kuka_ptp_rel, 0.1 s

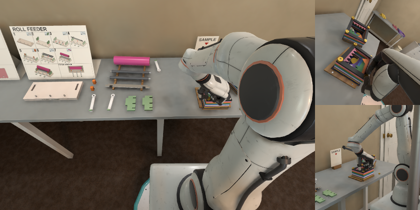R joints -4 3 127 -64 70 100, 487 -106 863, 2 -1 -100, 4 -100 1, 0, tips 25 51 154, 26 82 156, 9 62 100, -14 58 89, -30 57 81. Torso joints 417. Base. Head 0 54. Camera 13 156 1473, 58 0 -81, 0 -100 0

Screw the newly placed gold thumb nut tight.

PTP_REL {A1 0.84, A2 3.95, A3 -5.15, A4 2.13, A5 7.80, A6 4.14}
SET_thumb({thumb_x -0.7, thumb_y 1.3, thumb_z -0.6})
SET_index({index_x -0.5, index_y -1.8, index_z -0.6})
